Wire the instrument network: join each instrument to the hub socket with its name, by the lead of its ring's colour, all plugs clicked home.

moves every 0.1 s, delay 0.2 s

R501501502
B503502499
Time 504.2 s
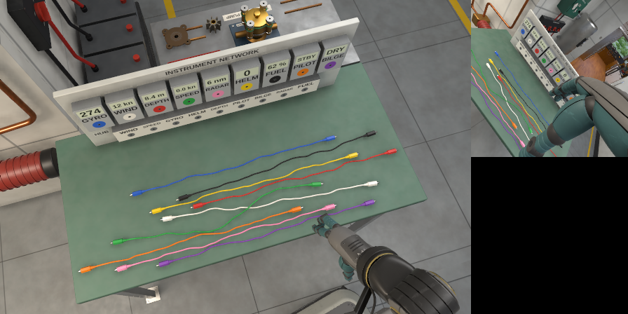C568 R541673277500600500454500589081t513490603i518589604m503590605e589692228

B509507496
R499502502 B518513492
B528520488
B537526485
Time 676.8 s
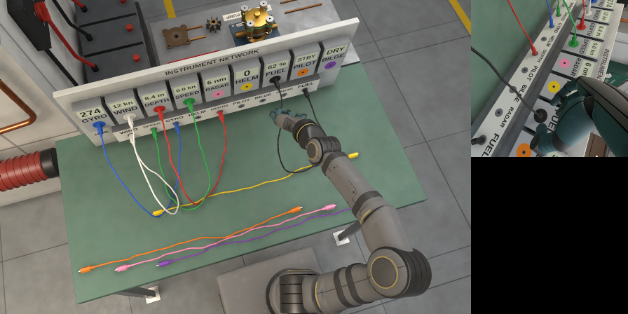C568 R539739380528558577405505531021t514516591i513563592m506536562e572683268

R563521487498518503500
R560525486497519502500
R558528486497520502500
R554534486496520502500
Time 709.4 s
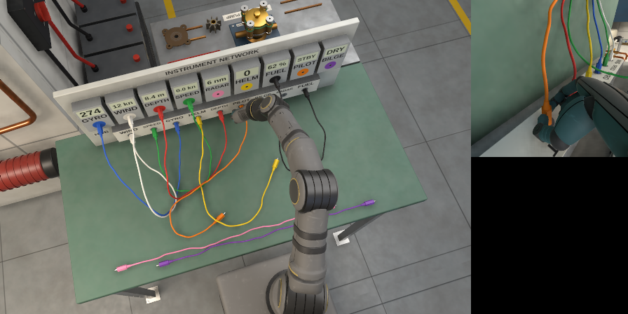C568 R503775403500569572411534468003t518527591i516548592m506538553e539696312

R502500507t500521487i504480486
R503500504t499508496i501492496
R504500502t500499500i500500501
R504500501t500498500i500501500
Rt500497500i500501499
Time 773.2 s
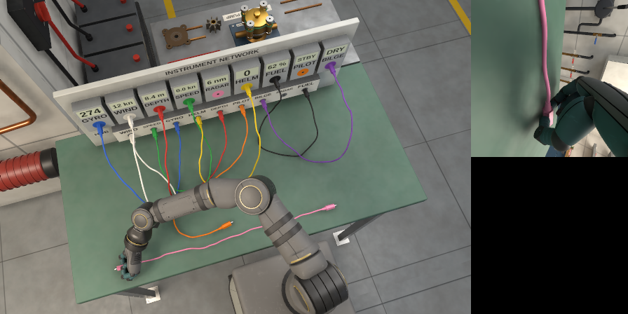C568 R413792281428569488527511404004t515526590i515548591m506536561e510726318

R504478502500503499500t502522486i504480486
R509466505500505499500t501518489i503483489m500500497
R516454510500507499500t501514492i503486492
R525448517499509498500t500509494i501490494m500500497e535456502
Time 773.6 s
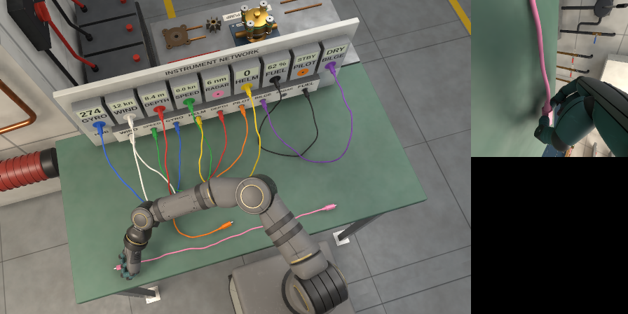C568 R413789282429569489526511404003t515527591i516548592m506536557e511724318

R533448523499510498500t500505497i501494497
R540453527499511498500m500500498
R544459531500512498500t500506497m500501498
R548465534500513498500t500509495i502492495
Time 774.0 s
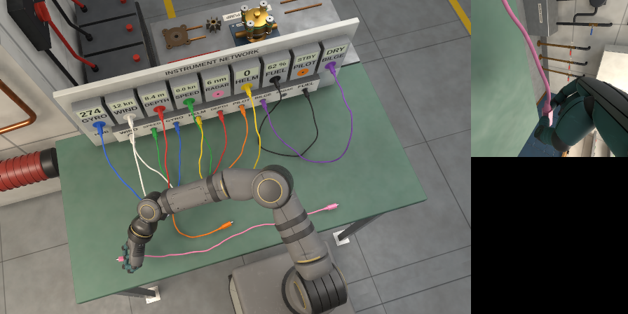C568 R420773287429570495516510402003t515526591i515548592m506537554e521711319

R550470536499513499500t501512494i502489494
R552474538499513499500t501514493i502487492
R553478539499513499500t501516491i502485490
R553481539500514499500
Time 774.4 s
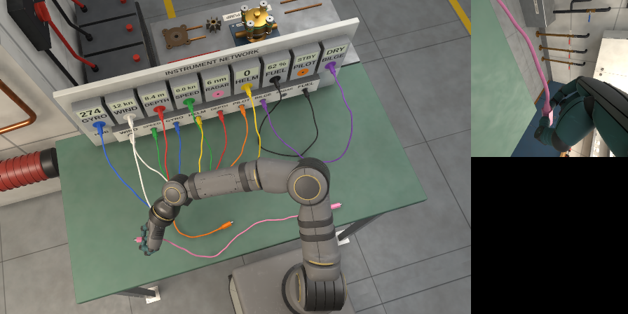C568 R436759298430571506502510400004t515526590i516547592m506537552e540699317

R554484540500514499500t502517491i503484490
R554486541499515500500i503485490
R554488542499515500500
R554489542499516500500t502515492i503486491e542495472
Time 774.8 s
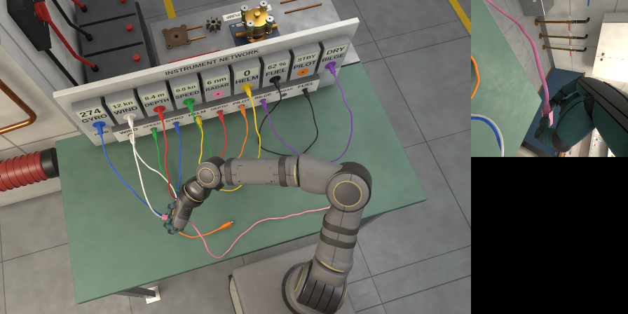C568 R454752311433572517486509401004t514526591i516547592m506538552e560693312

R553490542500516500500t502514493i503487492
R553492542500516500500t501513493i502488493
R553494543500517500500t501512494i502489494
R553495544499517500500
